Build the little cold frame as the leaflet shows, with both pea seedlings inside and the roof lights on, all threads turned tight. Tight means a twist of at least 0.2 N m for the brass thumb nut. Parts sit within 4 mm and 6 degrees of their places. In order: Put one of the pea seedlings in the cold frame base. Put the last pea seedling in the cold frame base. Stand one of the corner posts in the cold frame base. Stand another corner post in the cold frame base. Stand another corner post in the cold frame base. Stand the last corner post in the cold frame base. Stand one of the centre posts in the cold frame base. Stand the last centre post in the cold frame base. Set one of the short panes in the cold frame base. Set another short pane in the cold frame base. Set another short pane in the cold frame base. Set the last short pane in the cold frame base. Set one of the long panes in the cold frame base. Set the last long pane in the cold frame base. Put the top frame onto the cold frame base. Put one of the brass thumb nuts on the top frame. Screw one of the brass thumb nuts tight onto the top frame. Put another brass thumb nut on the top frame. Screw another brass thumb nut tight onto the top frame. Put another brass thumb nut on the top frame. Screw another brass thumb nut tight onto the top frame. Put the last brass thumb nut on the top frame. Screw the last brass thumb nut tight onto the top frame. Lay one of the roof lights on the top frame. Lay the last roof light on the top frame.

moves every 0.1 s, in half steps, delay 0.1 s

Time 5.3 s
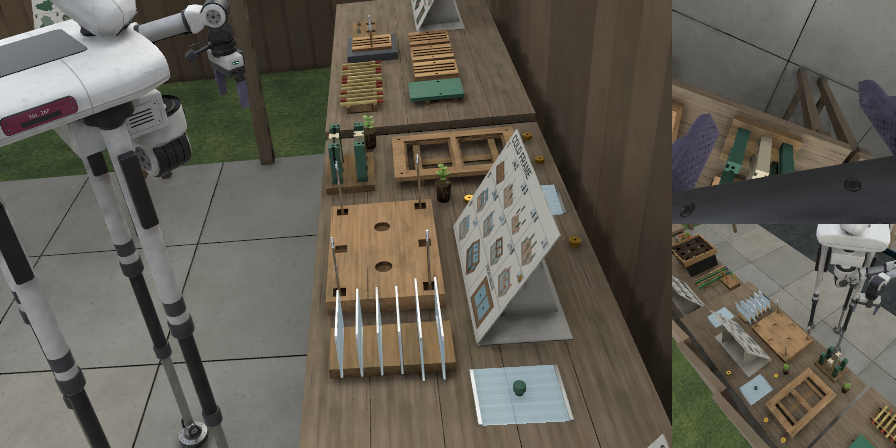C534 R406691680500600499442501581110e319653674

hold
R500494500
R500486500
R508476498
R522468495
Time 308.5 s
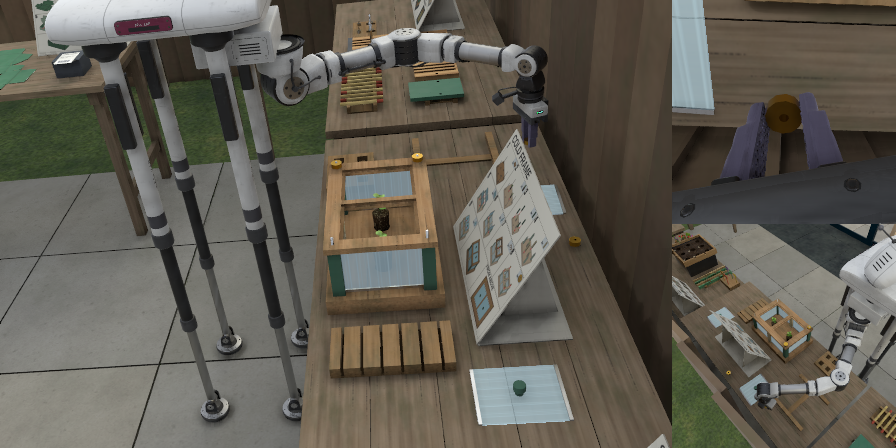C534 R595742672500600500467500594025e523684727

R421472425499440503500
R423472424499440503500
R422472422499442503500
R420472423498442501500
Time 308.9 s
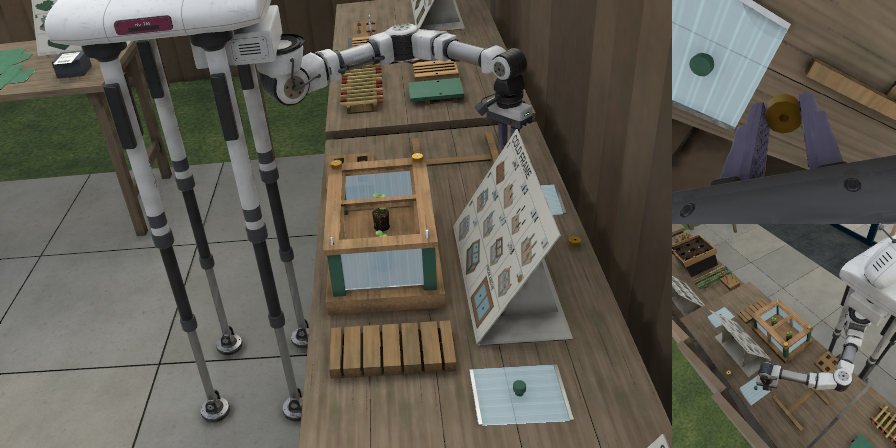C534 R579736656500600500430500571025e523681726

R420472423498440501500
R422472422498440501500
R423472424499442503500
R423472424499442503500
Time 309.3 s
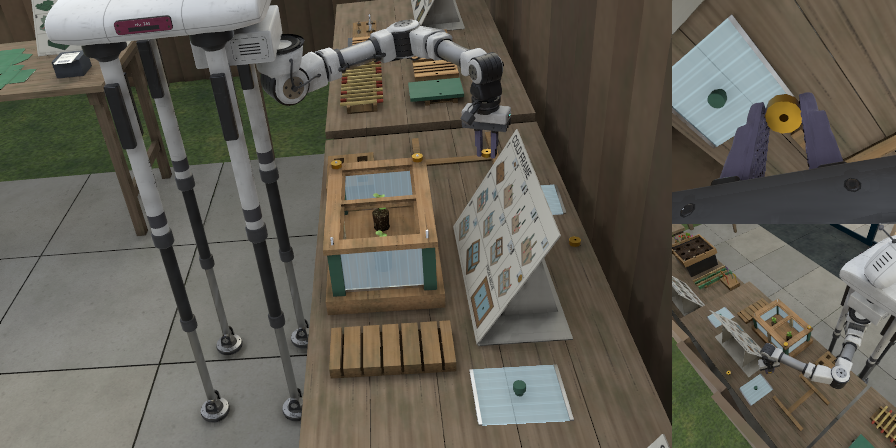C534 R562730640501600500406500535025e525677721

R423472424498440501500
R421472425498440501500
R421470425498442501500
R423472424498442501500
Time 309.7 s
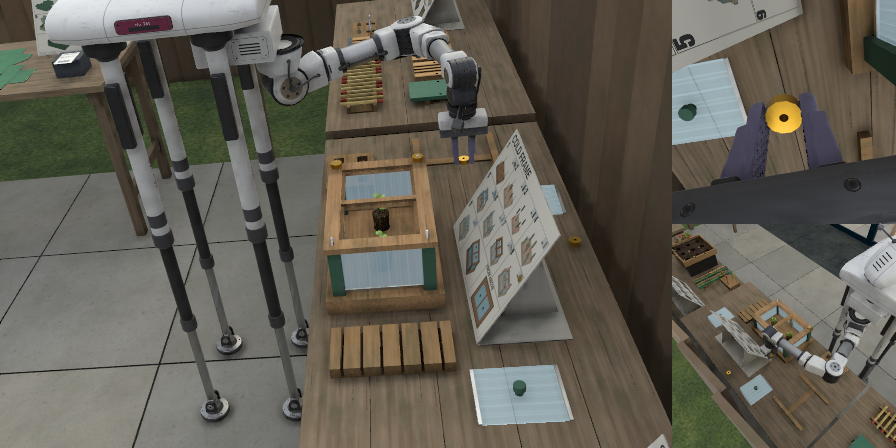C534 R545724624500600500400500492025e527671710

R424472426498440501500e509476436
R424472426499440503500e507478432
R423470424499442503500
R423470424498442501500
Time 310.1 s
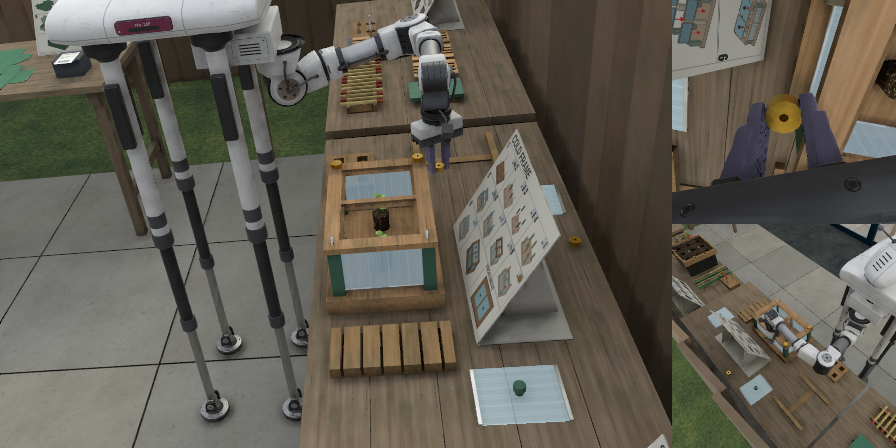C534 R529718608500600500413500451025e528665695

R423472424500440500500
R424472426500440500500
R423472424499440503500
R421472425499442503500
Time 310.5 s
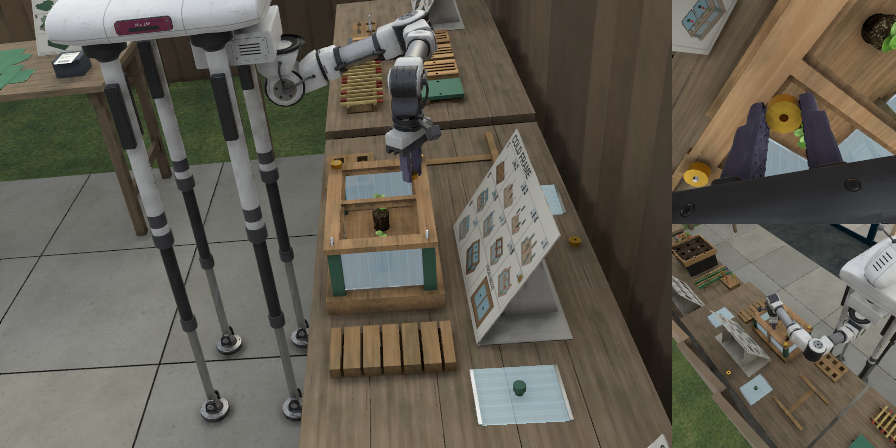C534 R512711592500600501442501419025e526657678

R424470426498442501500e475472417
R424470426498442501500e478496413
R424470426498440501500e472498411
R423472424500440500500e461484412
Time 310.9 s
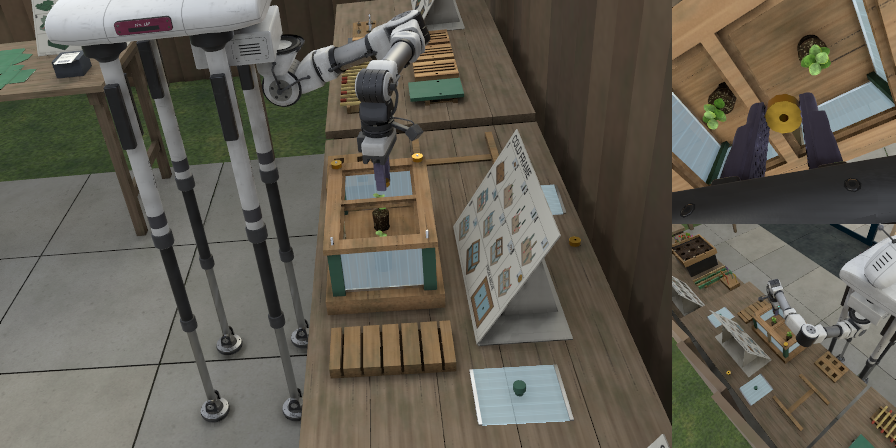C534 R494704574500600500487500401025e520654659

R424472426500442500500
R425472428498444501500e453488418
R431478431498446501500e456506424
R439490439498452501500e458508432
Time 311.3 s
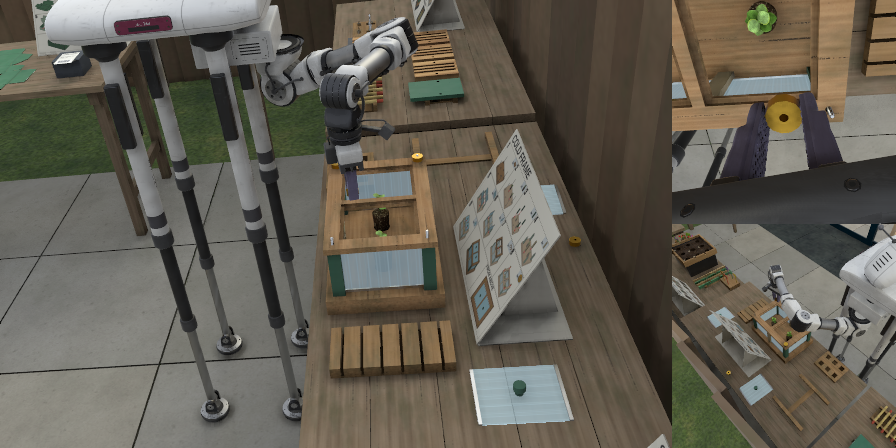C534 R479699560500600500524500403025e510651642

R455516453500464500500
R469542468500476500500
R483554484498486501500
R492550493
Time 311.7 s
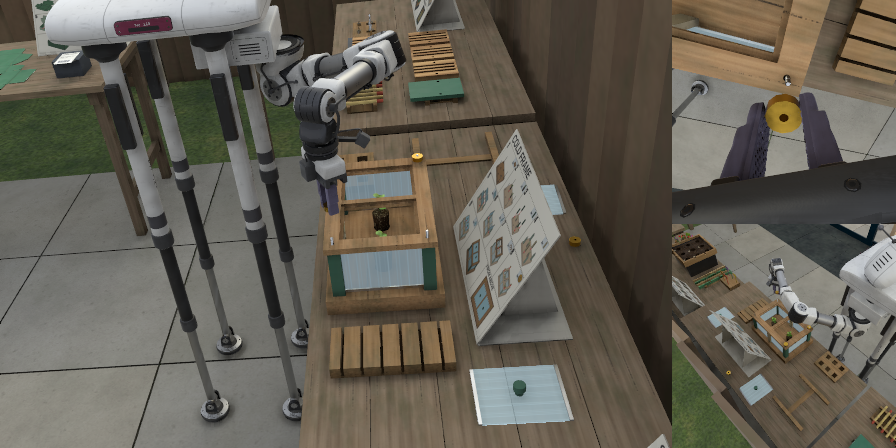C534 R470704551500600501547500412025e505654634

R499532498
R500516500
R501506502
hold
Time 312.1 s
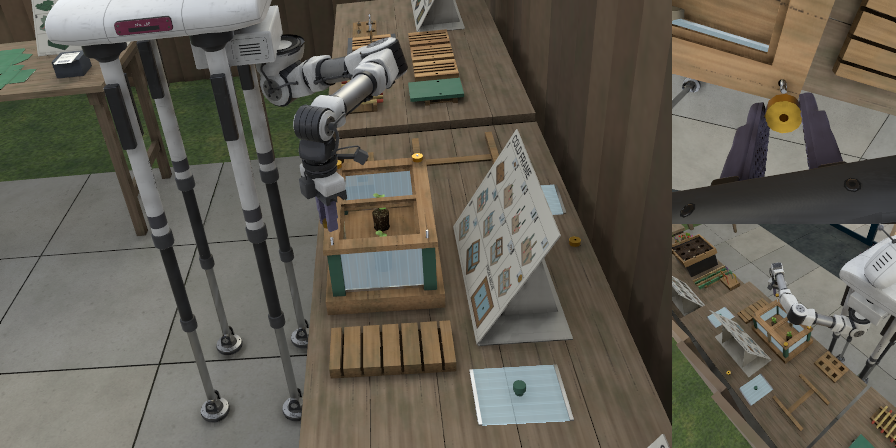C534 R470711551500600500548500412025e506656633

hold
hold
R500506500
R502516499
R502526499
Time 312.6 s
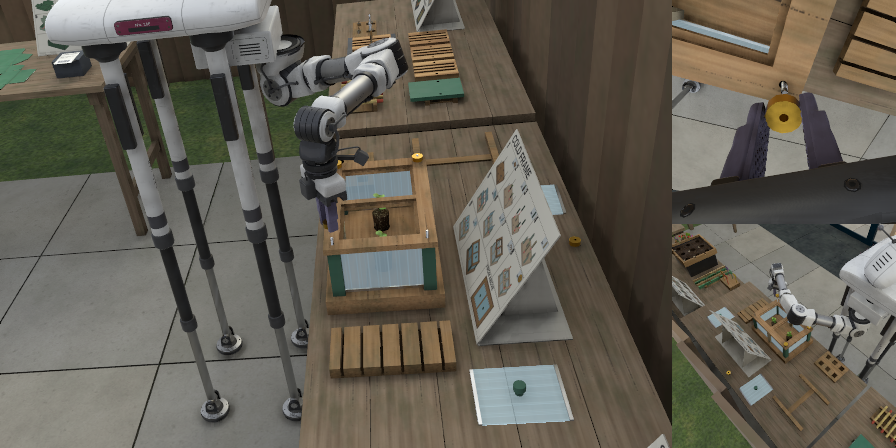C534 R470712551500600500548500412025e506657633

R500528500
R500526500
R500522500
R500514500
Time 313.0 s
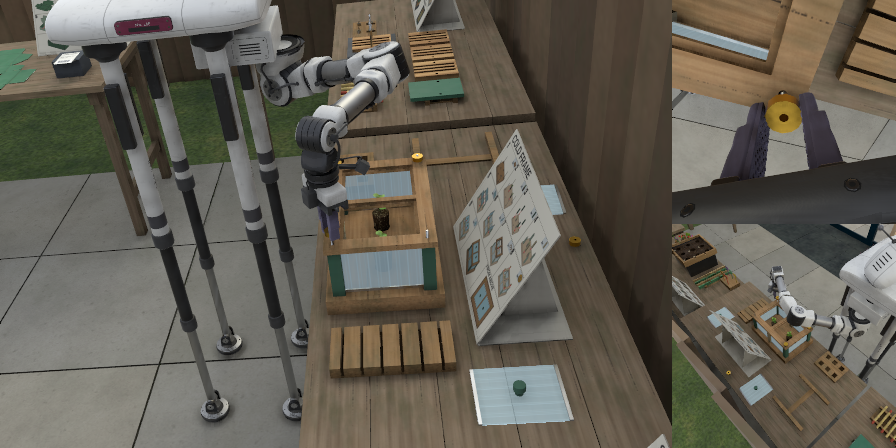C534 R470717551500600500548500412025e507660633

R500508500
hold
hold
hold
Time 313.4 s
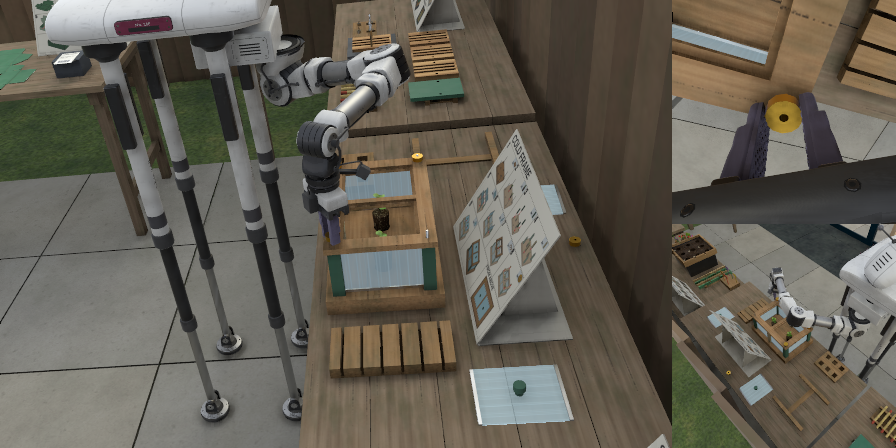C534 R470719551500600500548500412025e507660633

R500504500
R500510500
R500512500500506500500
R500510500500518500500
R500504500500554500500
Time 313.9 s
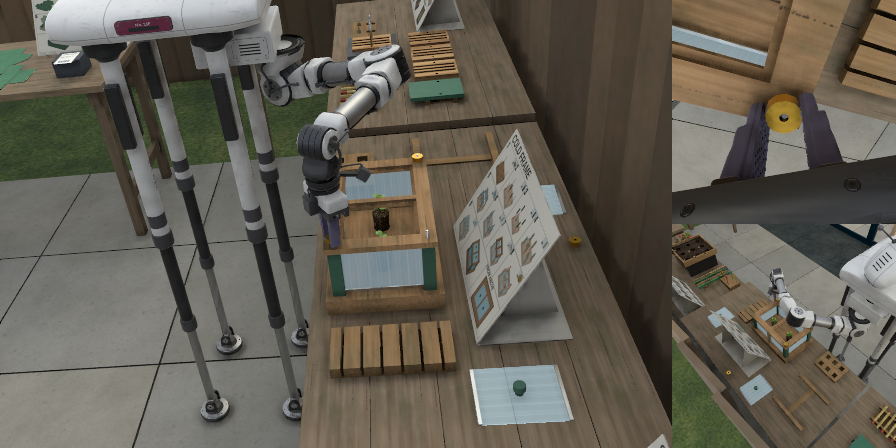C534 R470721551500600500545500410025e507661633

R500504500501590497500
R500504500501610497500
R500504500499614498500
R500504500499614498500
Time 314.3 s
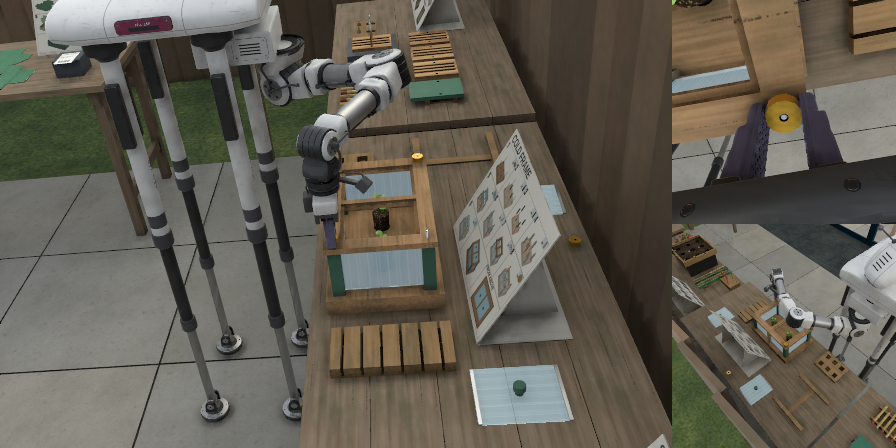C534 R470721551500600500481500402025e508664632

R500504500499614498500
R500504500499614498500
R500504500499614498500
R500504500499614498500e503520496
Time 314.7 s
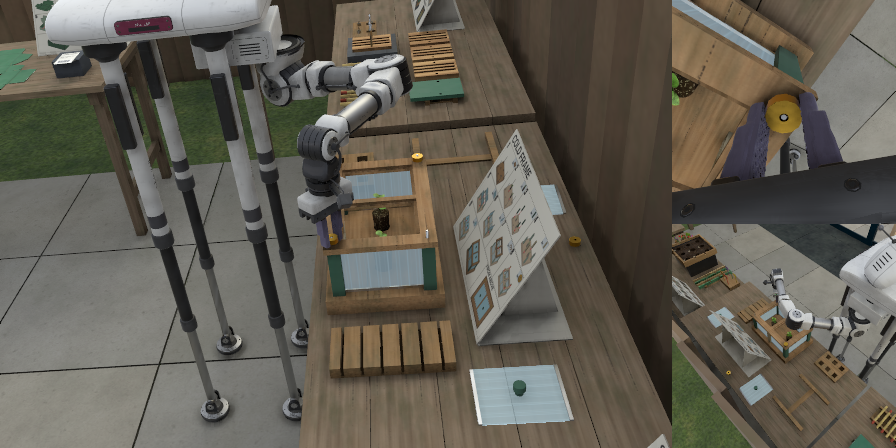C534 R470721551500600500415500448025e509667632

R500504500499614498500
R500502500499614498500
R500502500501614497500
R500502500501614497500
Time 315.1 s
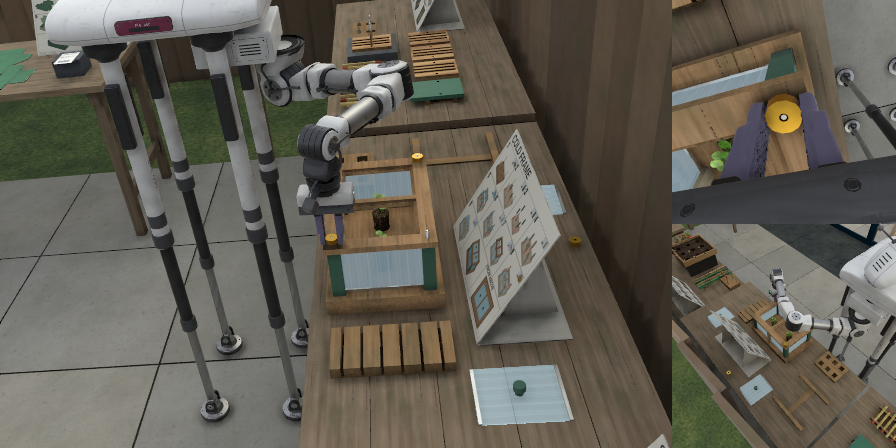C534 R470721551500600500404500528025e509670632

R500502500501614497500
R500502500499614498500
R500502500499612498500
R500502500499612498500
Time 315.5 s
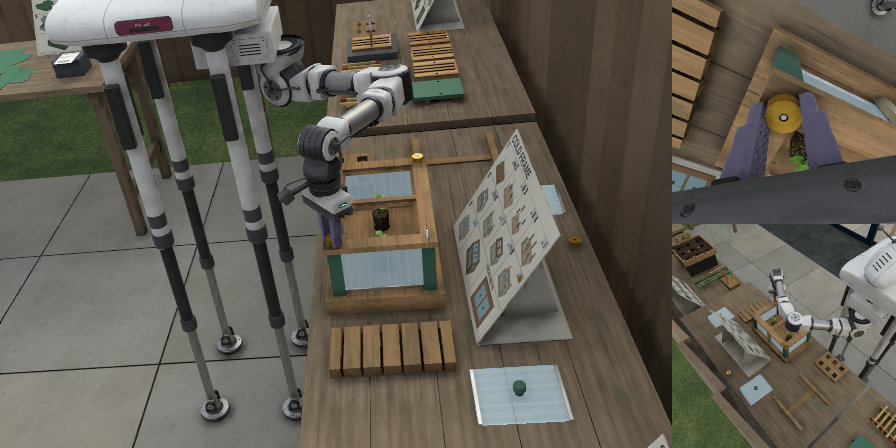C534 R470721551499600500457500590025e509672631

R500502500498612496500
R500502500498612496500
R500502500499614498500e502514499
R500502500499614498500
